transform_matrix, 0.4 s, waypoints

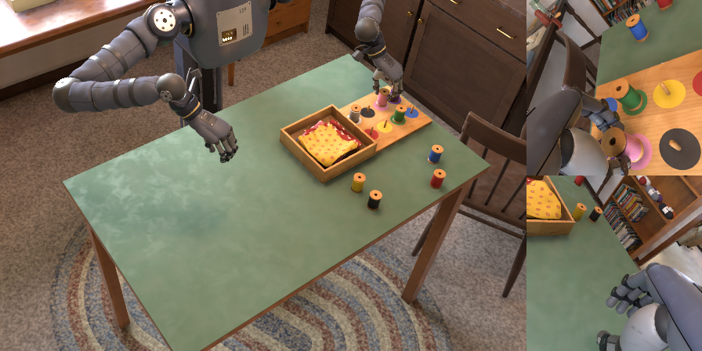R 472 -275 173, 7 5 -100, 81 57 9, 29, tips 15 25 124, 21 69 125, 4 69 125, -13 70 121, -27 72 110. L 459 354 70, 0 0 -100, -91 -42 0, 27, tips 14 -25 124, 23 -67 125, 7 -66 125, -10 -43 56, -22 -42 51. Base. Camera 1394 -838 1310, -52 40 -75, 57 82 4
right matrix: -0.576 0.814 0.075 0.472 0.817 0.574 0.049 -0.275 -0.003 0.089 -0.996 0.173; gripper: 0.029; thumb: 0.015 0.025 0.124; index: 0.021 0.069 0.125; middle: 0.004 0.069 0.125; ring: -0.013 0.070 0.121; little: -0.027 0.072 0.110
left matrix: 0.418 -0.909 0.002 0.459 -0.909 -0.418 -0.001 0.354 0.001 -0.001 -1.000 0.070; gripper: 0.027; thumb: 0.014 -0.025 0.124; index: 0.023 -0.067 0.125; middle: 0.007 -0.066 0.125; ring: -0.010 -0.043 0.056; little: -0.022 -0.042 0.051
base: 0.000 0.000 0.000

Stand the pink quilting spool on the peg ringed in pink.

right matrix: -0.581 0.810 0.074 0.472 0.814 0.579 0.051 -0.275 -0.001 0.090 -0.996 0.172; thumb: 0.015 0.024 0.124
left matrix: 0.415 -0.910 -0.003 0.459 -0.910 -0.415 -0.003 0.354 0.002 0.004 -1.000 0.060; gripper: 0.012; thumb: 0.016 -0.036 0.121; index: 0.023 -0.061 0.124; middle: 0.006 -0.062 0.124; ring: -0.011 -0.043 0.056; little: -0.021 -0.041 0.051
